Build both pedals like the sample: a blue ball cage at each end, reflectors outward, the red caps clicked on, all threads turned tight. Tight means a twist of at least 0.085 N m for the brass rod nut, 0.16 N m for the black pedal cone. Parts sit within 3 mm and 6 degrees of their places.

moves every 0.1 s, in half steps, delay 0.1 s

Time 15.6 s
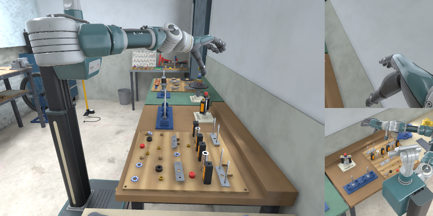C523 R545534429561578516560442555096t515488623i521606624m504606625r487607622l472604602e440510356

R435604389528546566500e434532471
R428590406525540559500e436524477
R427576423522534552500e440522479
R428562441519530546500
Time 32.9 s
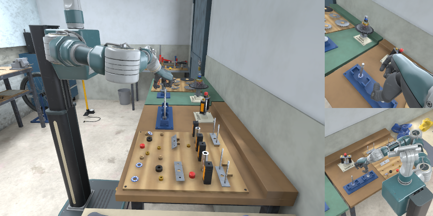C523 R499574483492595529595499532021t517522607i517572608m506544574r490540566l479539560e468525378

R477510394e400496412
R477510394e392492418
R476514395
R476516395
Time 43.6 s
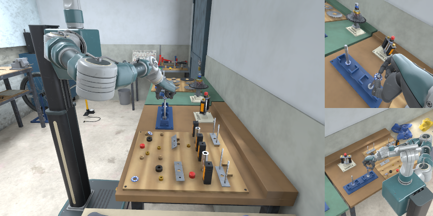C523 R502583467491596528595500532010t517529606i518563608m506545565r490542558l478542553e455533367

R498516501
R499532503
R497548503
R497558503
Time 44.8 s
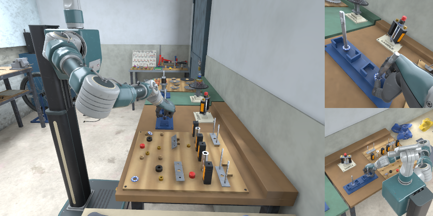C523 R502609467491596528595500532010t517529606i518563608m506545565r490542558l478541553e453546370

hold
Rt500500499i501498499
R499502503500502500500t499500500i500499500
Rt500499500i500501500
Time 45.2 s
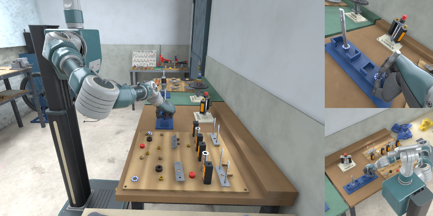C523 R502609467491596528595500532010t517529606i518563608m506545565r490542558l478541553e453546370

Rt500498500i500502500
Rt500497501i500503500
Rt500497500i500503500
Rt500497500i499505500m500499504r500500502l500500502
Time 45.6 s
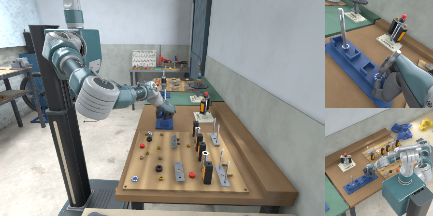C523 R502609467491596528595500531014t517526607i518565608m506545565r490542558l478541553e453547370

Rm500499506r500500504
R496496502m500500506l501497503
R496482502m500500505r500500503l501498503
R498466501l501499503
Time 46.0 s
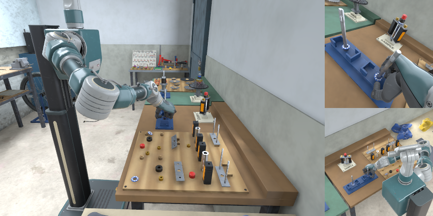C523 R502609467491596528595500531018t517524606i517570608m506544571r490542562l479539556e453546370

R499444503m500499502r500500502
R499426503r500500502l500500502
R499414503m500500501e509448491
R497412503498500501500r500499501
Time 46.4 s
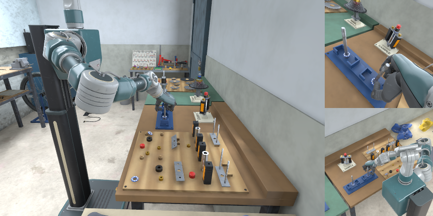C523 R502597467491596528595499531018t517524606i517570608m506543574r490542564l479539558e454542368

R497420503l500500501
R497434503r500499501
R498450501
R498464501
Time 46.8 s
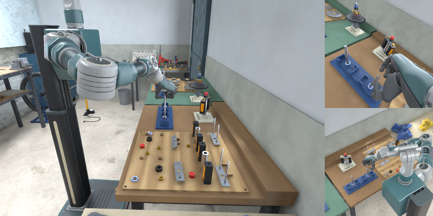C523 R502581467491596528595500531018t517524606i517570608m506544574r490541565l478539560e456532367

R499480503
hold
hold
hold
hold
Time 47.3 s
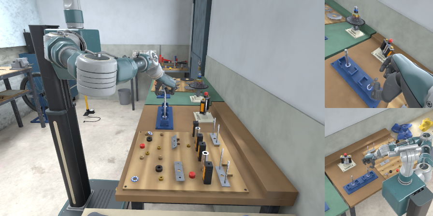C523 R502578467491596528595500531018t517524606i517570608m506544574r490541566l478539560e456530367

Rt500498504i499504506
Rt501489514i498515515
Rt502477517i498527515
Rt498470511i500529508
Rt498476503
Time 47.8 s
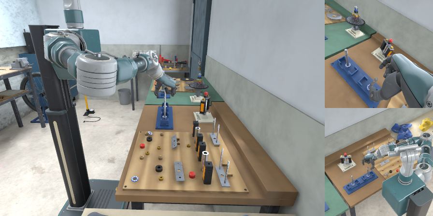C523 R502578467491596528595500531047t518506623i514593624m506544574r490541566l478539560e456530367

Rt498487499
Rt499495499
hold
hold
R505486496502508499500t500503501i500497501
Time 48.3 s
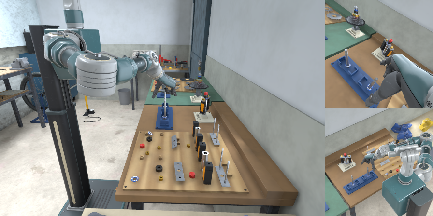C523 R502578467491596528595500531071t515488623i515604624m506544574r490541566l478539560e456530367

R516476486503518501500t500508501i500492501
R532476470504534500500t500511501i500488500
R547482458507548501500t500512501i500494500
R556490450509560500500t500505500i500497500e493502494
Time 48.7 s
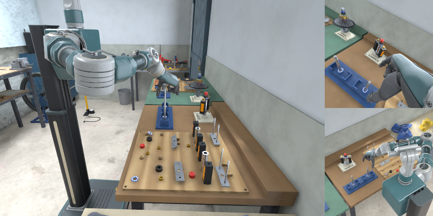C523 R507574462496595532599500514056t515497624i516592625m506544574r490541566l478539560e455529366

R561496445510566498500t500501500i500498500e497504499
R564504444510568498500t500503500i500493500m500500499r500500499l501501499
R564506444510568498500t499502500i499499500m499500500r500500501l501500500
R564510444509570496500t500505500i500497500m499500500r500499500
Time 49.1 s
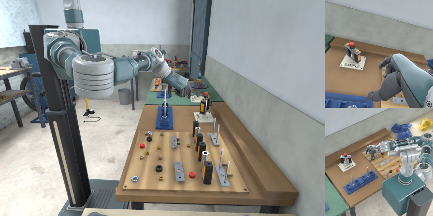C523 R521574451513592537595500468049t515502625i515588626m506544574r490541565l479539559e454531366

R563510446508570494500t500500499i500503500m500500501r500500501
R562514447506568493500t500499500e529514530
R563514446506568493500
R564516448505568491500
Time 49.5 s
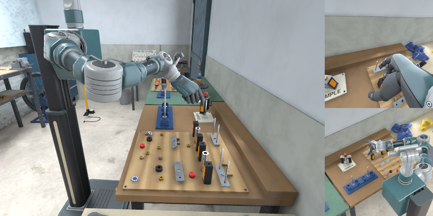C523 R536576438534589531568499427049t515503624i515590626m506544575r490540566l479539560e459535371

R564520448504568489500
R563522451502568490500e538522553
R560526453502564490500e540516559
R552532460500556491500
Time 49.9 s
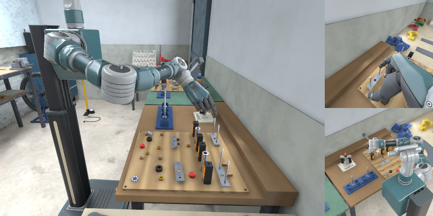C523 R550580427551585513526499403050t515502625i515591626m506544575r490540566l479539560e466539380

R540536468501544493500
R525532482500526496500
R510526493499512498500
R500516500
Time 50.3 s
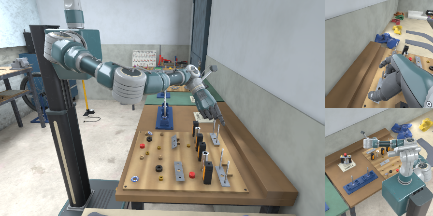C523 R558587420556583499499499400050t515502625i515591626m506544575r490540566l479539560e471543390

hold
hold
hold
R498500501
R498506501
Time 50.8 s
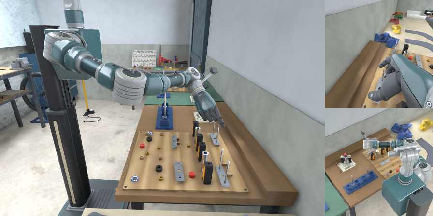C523 R558588420556583498499499400050t515502625i515591626m506544575r490540566l479539560e472544391

R499510503
R497512503
R497510503
R497510503
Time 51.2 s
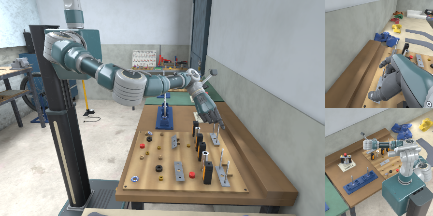C523 R558591420556583498499499400050t515502625i515591626m506544575r490540566l479539560e471545391

R499510503
R498510501
R498510501
R498510501
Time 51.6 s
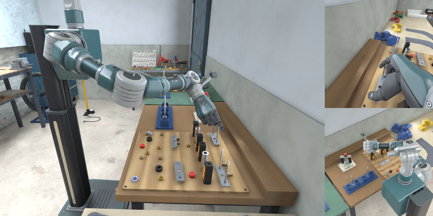C523 R558593420556583498499499400050t515502625i515591626m506544575r490540566l479539560e471546391

R497510503
R497510503
R499512503
R498512501
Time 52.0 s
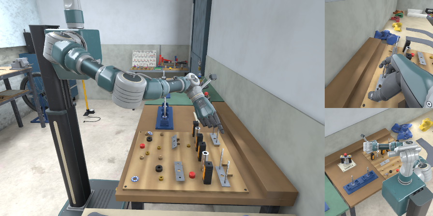C523 R558595420556583498499499400050t515502625i515591626m506544575r490540566l479539560e471547392

R498510501
R497510503e501498502
R497510503
R499508503
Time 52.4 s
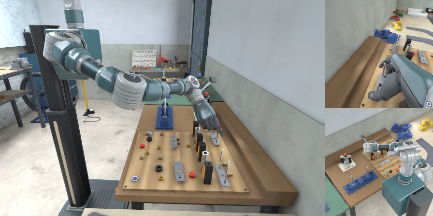C523 R558598420556583498499499400050t515502625i515591626m506544575r490540566l479539560e471548392

R498510501
R498508501
hold
R497500503
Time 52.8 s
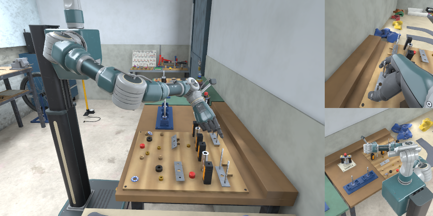C523 R558600420556583498499499400050t515502625i515591626m506544575r490540566l479539560e471549393

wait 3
Rt500504500i500496500
hold
Rt500504500i500496500
Rt500504500i500496500
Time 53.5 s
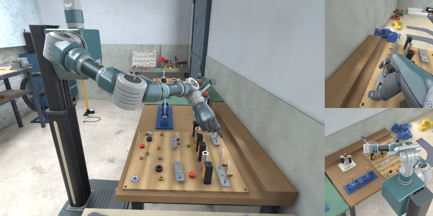C523 R558600420556583498499499400046t515505625i515588626m506544575r490540566l479539560e471549393

Rt500504500i500496500
Ri500496500
Rt500503500i500496500
Rt500503500i500495500
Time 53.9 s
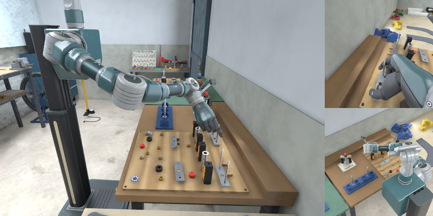C523 R558600420556583498499499400039t515509625i515583626m506544575r490540566l479539560e471549393

Rt500503500i500501500
Rt500507500i500493500m500500499r500500499l500501499
Rt501515498i501484498m500500497r500500497l500500498
Rt501522497i502476496l501500497
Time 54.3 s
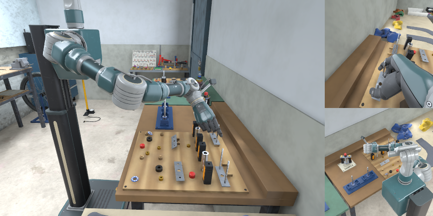C523 R558600420556583498499499400035t515512625i515580626m506544574r490541566l479539559e471549393

Ri502480496m500500497r500500497l501500497
Rm500500497r500500497
Ri501487498m500500497r500500497l501500498
Rm500500497r500500497l500500498
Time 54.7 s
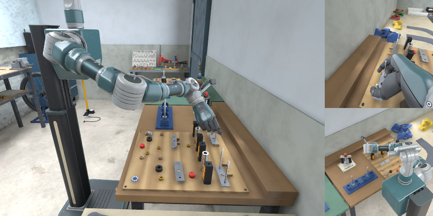C523 R558600420556583498499499400028t515515624i516572624m506544570r490540562l479539556e471549393

hold
R498488501m500500497r500501497l500500498
R496470502
R493446510499492498500t502519498m500500497r500501498l500501498
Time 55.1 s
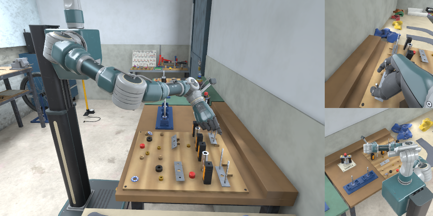C523 R558599420556583498499499400028t515515624i516572624m506544566r490541559l479539553e471549392

R483428521499478498500
R472422535500460500500m500501498r500501498l500501499e484460450
R461428549500444500500e475458441
R454440559500434500500
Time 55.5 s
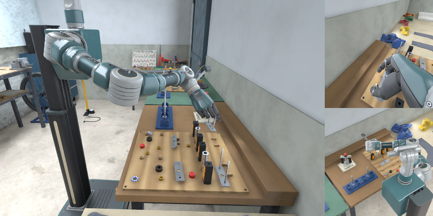C523 R554585425555583509519499402028t515515624i516572624m506544564r490542557l478540552e469543386

R453452561498430501500t503519497r499501499l500501499
R456460562500428500500
R456468562500428500500e463476453
R456472562500428500500e466476460
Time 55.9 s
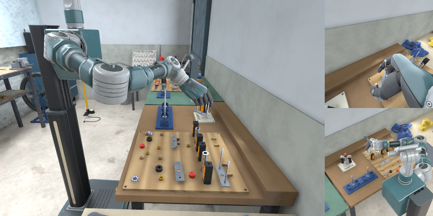C523 R545576439544583534564498423028t516516624i516572624m506545563r490543556l478541551e462537375

R459474563500428500500e471476467
R459476563500430500500e477476473
R460478565500430500500
R460478565503428501500
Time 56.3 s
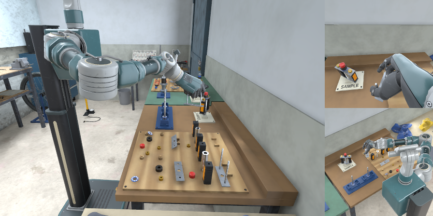C523 R535571452521584550593498463028t516516624i516572624m506545563r490543555l478541551e456532368

R458482566501428502500
R460482567500430500500
R461484569500430500500
R461484569503428501500
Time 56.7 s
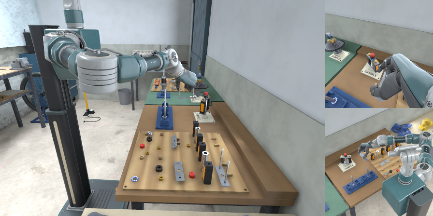C523 R526568466493584554599499513028t516516624i516572624m506545563r490543555l478541551e457528367

R459486569500428500500
R458488570500428500500
R456490571500428500500e549516559
R456490571500428500500
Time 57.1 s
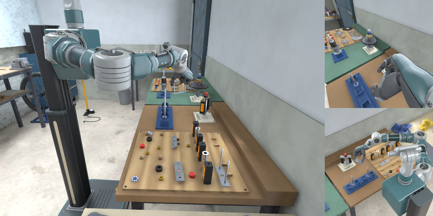C523 R517565479467584544580500560028t516516624i516572624m506545563r490543555l478541551e464528375

R456490571500430500500
R454494572500430500500
R456498571500430500500
R460502565500436500500
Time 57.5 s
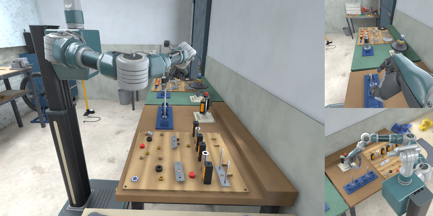C523 R507564493449583522540501591028t516516624i516572624m506545563r490543555l478541551e475532391

R464506556500448500500e532504589
R473510541500462500500e520504568
R482516524500476500500e511506543
R490516511500488500500
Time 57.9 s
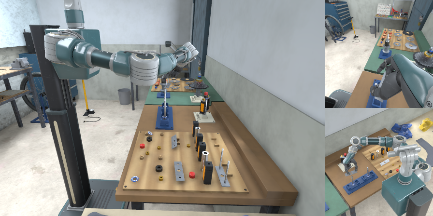C523 R501565502445583503507501600028t516516624i516572624m506545563r490543555l478541551e482534409

R495508504
hold
hold
hold
R499498503500498504500
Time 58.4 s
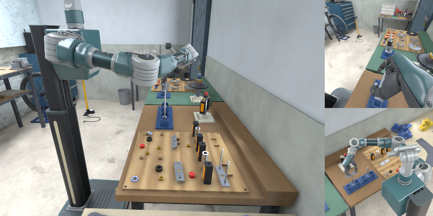C523 R500567503444583501504501600028t516516624i516572624m506545563r490543555l478541551e482535411

R499498503499496512500
R499498503499496518500
R499496503498496521500
R498496501499496518500
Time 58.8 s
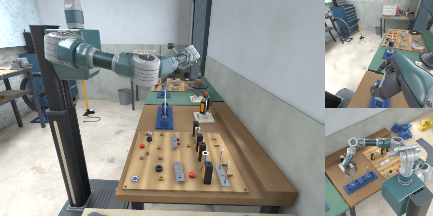C523 R500567503438579500502501600028t516516624i516572624m506545563r490543555l478541551e483536414

R496498502499496512500
R498500501498498505500
hold
Rt503518497i500489499m500500499
